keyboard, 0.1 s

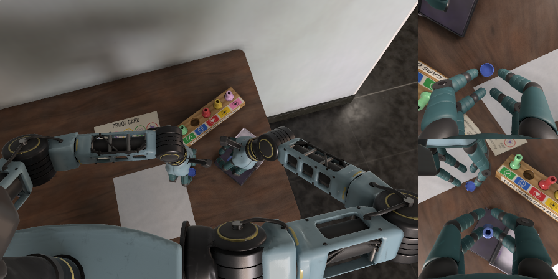R -15 931 296, -53 84 12, 21 -1 98, 9, tips 19 -12 131, 19 12 131, -19 13 129, -19 -14 129. L -139 962 272, 3 100 -1, -22 0 -97, 32, tips 19 23 130, 19 -25 131, -19 -12 128, -19 11 127. Base. Camera 998, -7 93 35, 100 7 0

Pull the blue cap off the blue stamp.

R> a24 r3 w6 x1 L> a13 r6 s10 k1 l6 z6 thumb 0 -1 0 index 0 1 0 middle 0 -1 0 ring 0 2 0
